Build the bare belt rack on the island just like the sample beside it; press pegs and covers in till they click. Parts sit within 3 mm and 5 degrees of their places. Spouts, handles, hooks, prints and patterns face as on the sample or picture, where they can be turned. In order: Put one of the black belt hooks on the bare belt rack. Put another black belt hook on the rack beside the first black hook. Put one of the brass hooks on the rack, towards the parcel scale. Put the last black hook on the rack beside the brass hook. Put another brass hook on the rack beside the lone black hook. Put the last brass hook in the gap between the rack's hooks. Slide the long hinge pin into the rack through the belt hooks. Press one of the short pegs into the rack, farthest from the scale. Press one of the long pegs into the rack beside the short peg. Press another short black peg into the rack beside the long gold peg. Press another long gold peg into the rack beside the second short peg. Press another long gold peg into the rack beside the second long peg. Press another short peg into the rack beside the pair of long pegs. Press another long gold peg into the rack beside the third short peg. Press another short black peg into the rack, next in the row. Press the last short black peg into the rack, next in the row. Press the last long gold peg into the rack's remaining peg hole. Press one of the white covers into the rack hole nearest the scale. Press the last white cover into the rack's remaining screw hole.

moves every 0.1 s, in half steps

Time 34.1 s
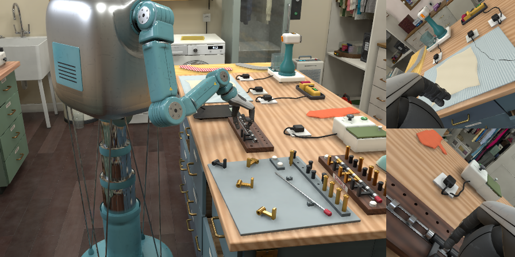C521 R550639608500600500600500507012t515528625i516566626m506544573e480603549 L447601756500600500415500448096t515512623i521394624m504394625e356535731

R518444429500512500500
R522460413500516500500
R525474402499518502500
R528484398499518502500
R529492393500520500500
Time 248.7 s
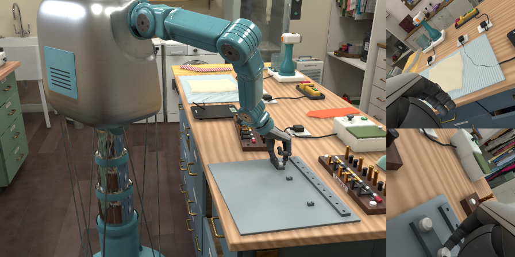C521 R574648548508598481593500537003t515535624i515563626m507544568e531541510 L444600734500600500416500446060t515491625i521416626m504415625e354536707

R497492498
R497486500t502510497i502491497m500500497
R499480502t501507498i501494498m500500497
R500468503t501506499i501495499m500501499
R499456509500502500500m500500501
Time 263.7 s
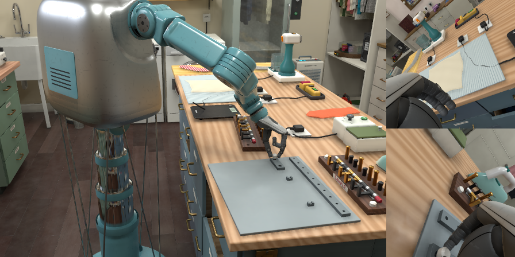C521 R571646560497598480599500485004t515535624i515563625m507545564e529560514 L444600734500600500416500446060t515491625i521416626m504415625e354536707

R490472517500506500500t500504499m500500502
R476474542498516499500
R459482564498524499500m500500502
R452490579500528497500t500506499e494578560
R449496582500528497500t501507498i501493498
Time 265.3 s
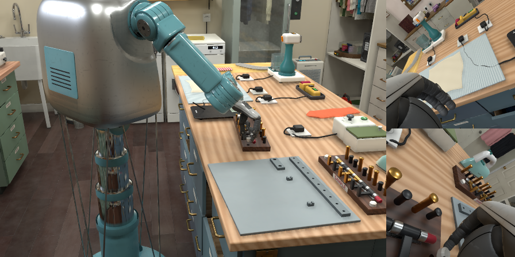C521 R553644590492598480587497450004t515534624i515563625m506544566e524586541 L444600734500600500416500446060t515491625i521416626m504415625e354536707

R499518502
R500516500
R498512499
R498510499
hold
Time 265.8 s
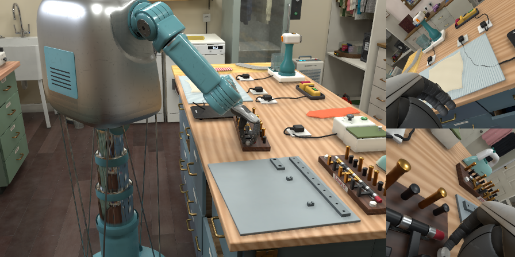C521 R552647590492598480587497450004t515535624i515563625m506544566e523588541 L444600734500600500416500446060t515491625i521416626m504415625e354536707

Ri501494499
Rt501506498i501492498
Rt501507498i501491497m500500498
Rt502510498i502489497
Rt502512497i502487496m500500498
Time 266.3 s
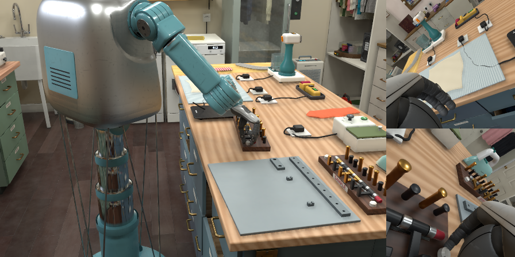C521 R552647590492598481587497450004t514535624i515563625m506544565e523588541 L444600734500600500416500446060t515491625i521416626m504415625e354536707

R500502497t501509497i501490497
Rt500503499i500497499m500500501
Rt500499500i500501500
Rt500498500i500501500
Rt500497500i500501500
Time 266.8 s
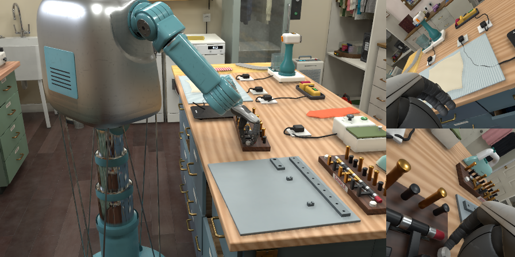C521 R552647590492598481587497450005t515534624i515564626m507544565e523588541 L444600734500600500416500446060t515491625i521416626m504415625e354536707

R500502500t500497500i500502500
Rt500492500i500504499m500500501
Rt500490501i500504500m500500502
Rt500490501i500502500
Rt501491501m500498505
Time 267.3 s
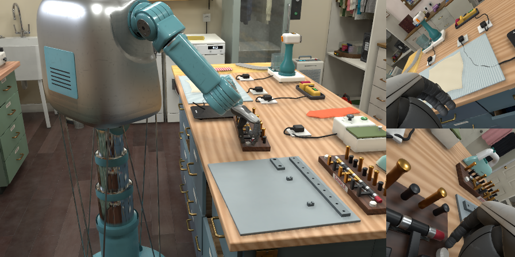C521 R552647590492598480587497450014t514528624i515569625m507544567e523588541 L444600734500600500416500446060t515491625i521416626m504415625e354536707

hold
R500496497506500499500t501497500m500499504
R501490496512500496500t500502500
R502484494519500491500t500504500m500500502
R502482494522500489500m500500502
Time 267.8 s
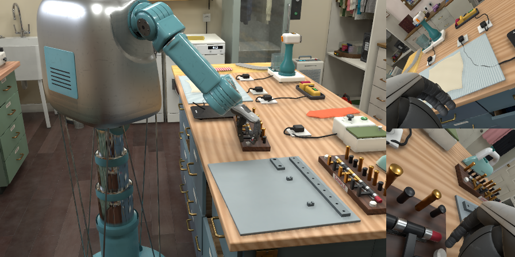C521 R552645590495599488587498450017t515523624i515569625m507542572e523586537 L444600734500600500416500446060t515491625i521416626m504415625e354536707

R502484494520500492500m500501502e503480461
R501486496516500494500t500502500i500498500e505482472
Rt500505500i500495500
R500496500503500500500
R500500500t500505500i500495500
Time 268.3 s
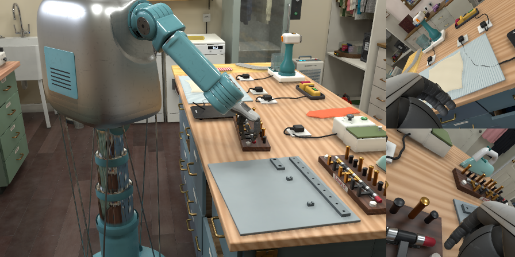C521 R553643589500600500587500450010t516529624i515565625m507543574e524583530 L444600734500600500416500446060t515491625i521416626m504415625e354536707

R500504500t499504500i500495500
R500506500t499504500i500495500
R500504500t500504500i501495500
Rt500505500i501495500
Rt500505500i500495500
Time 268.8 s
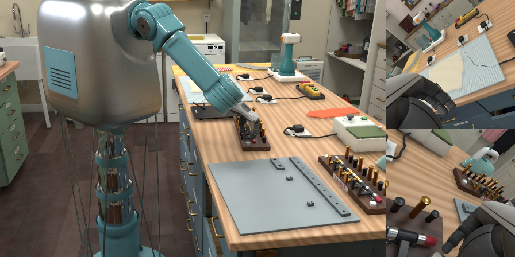C521 R553643589500600500587500450001t515535624i516558626m507543574e523583530 L444600734500600500416500446060t515491625i521416626m504415625e354536707

Rt500505500i500495500
Rt500505500i501494500
R500502500t500505500
R500504500t500504499i501495499
R499506502t500508497i501491497m500500497
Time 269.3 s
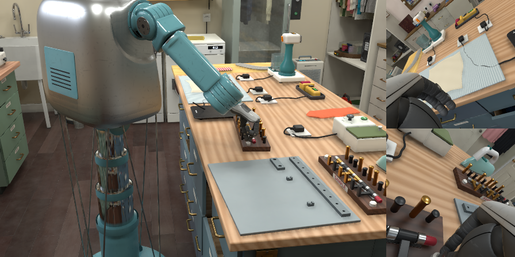C521 R553644589500600500587500450000t515541625i517553626m507543574e523583530 L444600734500600500416500446060t515491625i521416626m504415625e354536707

R499508502t501505498i501494498
R498512499m500500497
R497518498t501505499m500500497
R495528497t501508498i501493498
R493528495m500500497
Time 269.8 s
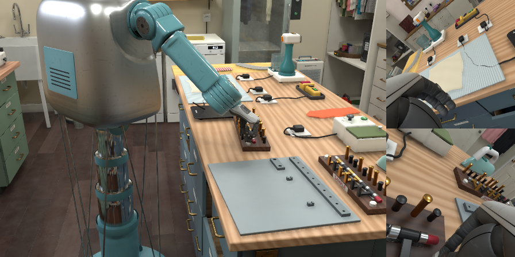C521 R553645590501600501587499450000t515541624i517552626m507544569e523584531 L444600734500600500416500446060t515491625i521416626m504415625e354536707

R495528494
Ri501492497m500501498
hold
R496524495
R497510498m500500499
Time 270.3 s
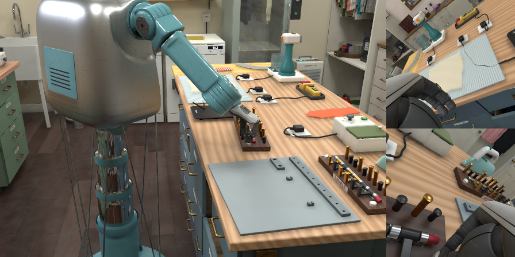C521 R553645590501600501587499450000t515541624i517552626m507544566e523584530 L444600735500600500416500446060t515491625i521416626m504415625e354536707

R500492500t501506498i501493498
R500472500t501496500i500503500m500499501
R500450500t500477502i498522502m500499505
R497430505500498500500t500465500i498533500m500499507
R491420513500494500500t500469499i499529499m499500506e522476503
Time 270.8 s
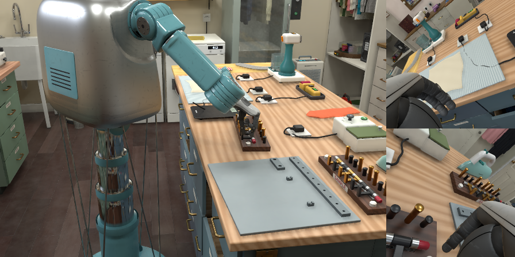C521 R552638590500600500587500450008t515529626i516562628m507543569e525582530 L444600734500600500416500446060t515491625i521416626m504415625e354536707

R480428528500488500500i500520497m500500502e520484517
R469442544500482500500m500500502e531478532
R460452557500476500500e554454548
R457458565500474500500e565436563
R453466567499472502500e556440574
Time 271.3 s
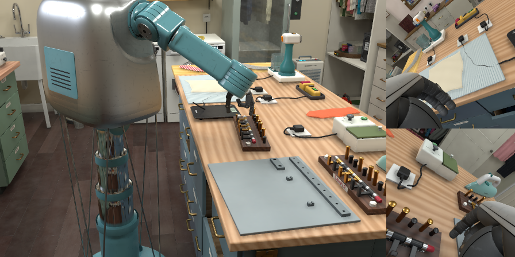C521 R545621601501600501594499465047t515504624i515589626m506543574e536572540 L444600734500600500416500446060t515491625i521416626m504415625e354536707

R452470569499472502500e541450578
R448472571499470502500e528460581
R448472573502470501500e518468582
R448472573502470501500e509476580
R449472572499470502500e503480578
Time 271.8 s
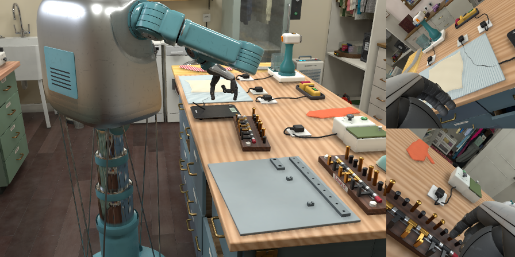C521 R532613619501600500600499491047t515504624i515589626m506543574e543562561 L444600734500600500416500446060t515491625i521416626m504415625e354536707

R456476562499474502500e500478569
R465482549502480501500e499476553
R479488529502488501500e500482532
Re499494512
R499500502
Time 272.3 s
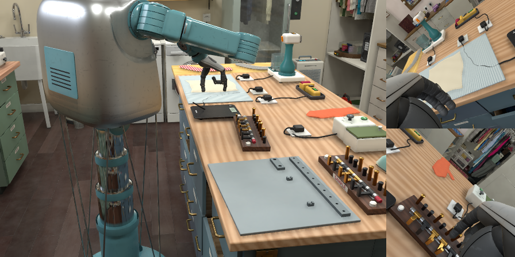C521 R522608632500600500600500509047t515504624i515589626m506543574e543557573 L444600734500600500416500446060t515491625i521416626m504415625e354536707

R500500500500500500500
R500500500
hold
hold
hold
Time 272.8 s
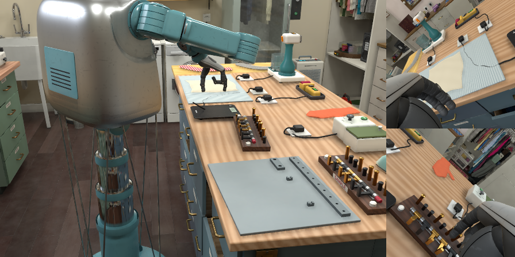C521 R522608632500600500600500509047t515504624i515589626m506543574e543557573 L444600734500600500416500446060t515491625i521416626m504415625e354536707

hold
hold
hold
hold
hold
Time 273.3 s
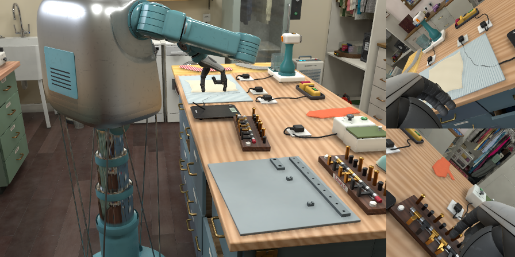C521 R522608632500600500600500509047t515504624i515589626m506543574e543557573 L444600734500600500416500446060t515491625i521416626m504415625e354536707

done
